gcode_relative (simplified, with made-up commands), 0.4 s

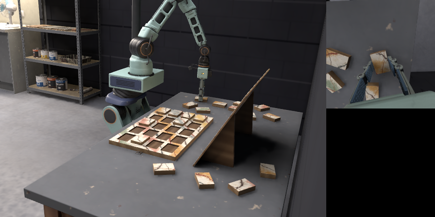R 325 230 29, 0 0 -100, -21 98 0, 50. Base. Camera 873 -1581 599, -38 86 -33, 91 42 4

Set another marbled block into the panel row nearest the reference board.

G91 G1 X0.6 Y-2.2 Z31.0 A0.0 B0.0 C0.0 S44.7
